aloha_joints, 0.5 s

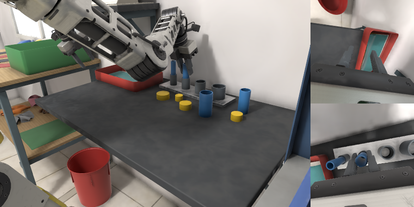R joints 44 23 -22 70 21 -87 29, 606 -314 84, 36 -13 -93, -33 -94 0, 24. L joints 100 29 -125 94 -111 42 -30, 548 111 106, 45 -15 -88, 83 -29 47, 45. Torso joints 404. Base. Camera -212 -583 335, 82 41 -41, 43 -90 -4
[1.742, 0.502, -2.176, 1.645, -1.931, 0.727, -0.524, 0.41, 0.766, 0.401, -0.376, 1.222, 0.373, -1.521, 0.503, 0.22, 0.404, 0.000, 0.000, 0.000]

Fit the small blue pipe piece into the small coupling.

[1.743, 0.502, -2.175, 1.644, -1.928, 0.728, -0.526, 0.41, 0.766, 0.401, -0.374, 1.219, 0.378, -1.524, 0.501, 0.15, 0.403, 0.000, 0.000, 0.000]
